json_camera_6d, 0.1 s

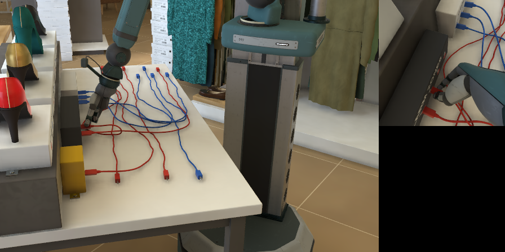R -316 -6 1446, -33 87 -37, -16 34 93, 1, tips 16 35 124, 16 57 126, 7 45 62. Base. Camera 628, 2 -91 -41
{"arm": {"position": [-0.316, -0.006, 1.446], "rotation": [-0.931, -0.363, -0.026, -0.158, 0.338, 0.928], "gripper": 0.001, "thumb": [0.016, 0.035, 0.124], "index": [0.016, 0.057, 0.126], "middle": [0.007, 0.045, 0.062]}, "base": [0.000, 0.000, 0.000]}

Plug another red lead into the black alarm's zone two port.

{"arm": {"position": [-0.316, -0.005, 1.446], "rotation": [-0.934, -0.356, -0.024, -0.153, 0.337, 0.929], "gripper": 0.003, "thumb": [0.016, 0.033, 0.124], "index": [0.016, 0.059, 0.126], "middle": [0.007, 0.045, 0.062]}, "base": [0.000, 0.000, 0.000]}
